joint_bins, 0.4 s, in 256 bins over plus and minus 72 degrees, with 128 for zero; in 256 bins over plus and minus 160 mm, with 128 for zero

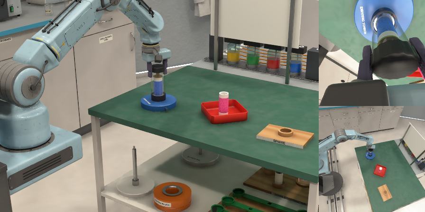R joints 2 56 10 70 -27 64 -76, 701 41 134, 0 0 -100, 93 -37 0, 54. Torso joints 557. Base. Camera -799 -1170 762, 73 57 -37, 61 -79 -2

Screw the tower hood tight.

115 132 105 117 150 135 200 155 127 128 128 128
